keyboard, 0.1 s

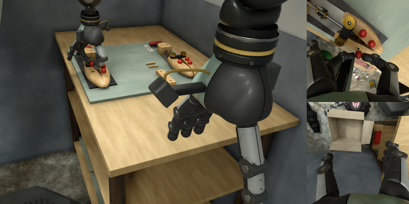R 96 248 260, 0 100 0, -41 0 91, 126, tips 0 -75 145, 23 74 147, 0 74 147, -23 74 147. L -189 395 856, -4 100 4, 80 5 -59, 14, tips 0 18 128, 23 -95 135, 0 -14 131, -23 -89 139. Base. Camera 467, 3 53 85, 100 -6 0

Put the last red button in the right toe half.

L> x14 index 0 -1 -1
